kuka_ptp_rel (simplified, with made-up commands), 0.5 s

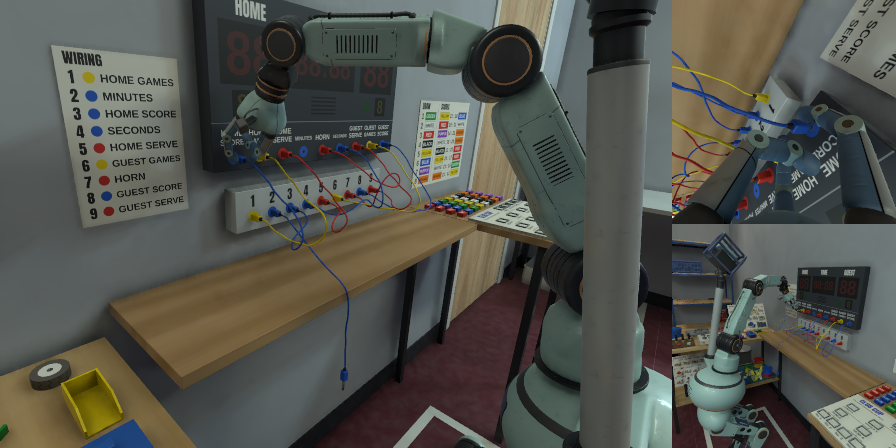R joints -32 16 66 -23 64 36, 566 249 1132, 49 -1 -87, 87 -1 49, 38, tips 0 28 102, 23 13 147, -23 13 147. Torso joints 154. Base. Camera -92 719 1262, 62 -72 -32, -74 -67 5

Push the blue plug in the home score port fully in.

GRIP(26.6)
SET_index({index_x -8.1, index_y -4.7, index_z 1.1})
SET_middle({middle_x 8.7, middle_y -3.5, middle_z 1.6})
